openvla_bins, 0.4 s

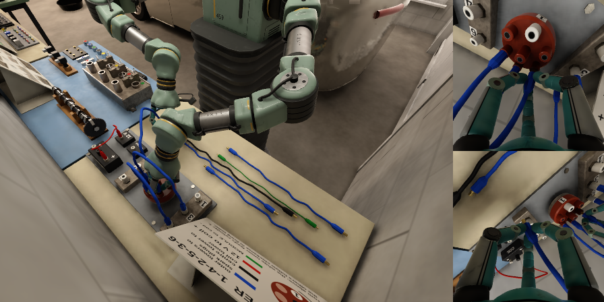R -220 -74 762, -15 88 45, -25 40 -88, 11, tips 0 -13 145, 13 7 145, -11 6 146. L -212 109 645, -37 69 63, 89 6 46, 9, tips 0 17 145, 9 -5 145, -9 -6 145. Base. Camera 1535, 2 -60 -80

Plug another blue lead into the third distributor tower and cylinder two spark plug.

128 128 128 128 128 128 23 128 128 128 128 128 128 128 128 128 128 133 135 128 128 128 22 128 128 128 127 128 128 128 129 127 128 128 128
